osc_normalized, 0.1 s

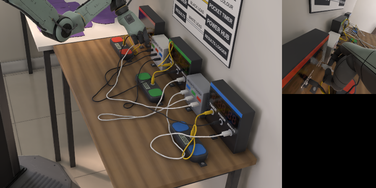R 331 602 841, 20 33 -92, 81 -59 -3, 3, tips 24 39 129, 24 70 131, 8 54 75, -13 52 67. Base. Camera 1005 -902 1702, -34 75 -57, 90 43 4

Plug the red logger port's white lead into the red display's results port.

[0.011, -0.001, -0.001, 0.019, 0.039, 0.000, 1.00, 0.000, 0.000, 0.000, 0.000, 0.000, 0.000, 0.000, 0.000, 0.000, 0.000, 0.000, 0.000, 0.000, 0.000, 0.000]
